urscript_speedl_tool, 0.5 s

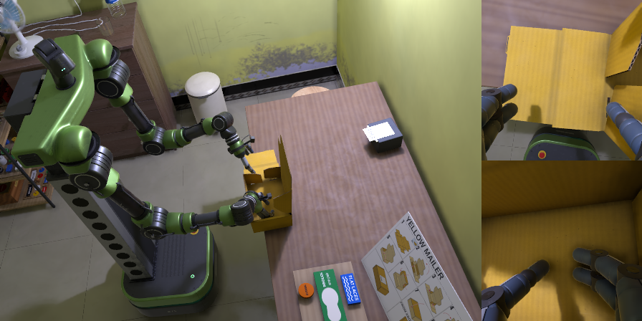R -138 1552 1009, 42 86 27, 19 21 -96, 25, tips 0 -22 146, 12 21 147, -12 19 145. L -202 1517 1236, 35 94 4, 14 -1 -99, 100, tips 0 59 145, 12 -57 147, -12 -57 146. Base. Camera 2339, -12 77 63, 99 16 0

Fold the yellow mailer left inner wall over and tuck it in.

speedl(in_tool([-0.001, -0.001, -0.002, 0.00, 0.00, 0.00]), a=5) # right
rq_move(169) # right
set_thumb([0.000, 0.000, 0.000]) # right
set_index([0.000, 0.000, 0.000]) # right
set_middle([0.000, 0.000, 0.000]) # right
speedl(in_tool([-0.168, -0.115, -0.006, 0.35, 0.91, -0.41]), a=5) # left
rq_move(55) # left
set_thumb([0.000, -0.004, 0.000]) # left
set_index([0.000, 0.000, 0.000]) # left
set_middle([0.000, 0.000, 0.000]) # left
set_base([0.000, 0.000, 0.000])
